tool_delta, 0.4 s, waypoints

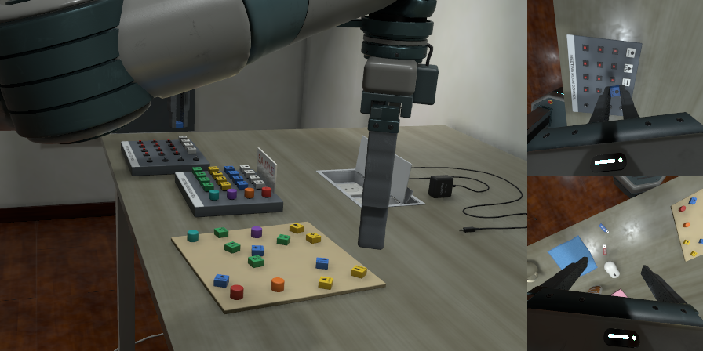R 133 251 672, 0 100 0, 21 0 98, 128. L -206 431 1754, 0 100 -1, 85 1 53, 22. Base. Camera 534, 2 31 95, 100 -5 0

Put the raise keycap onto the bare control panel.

R500500500 L586512525499501526478 B500500500
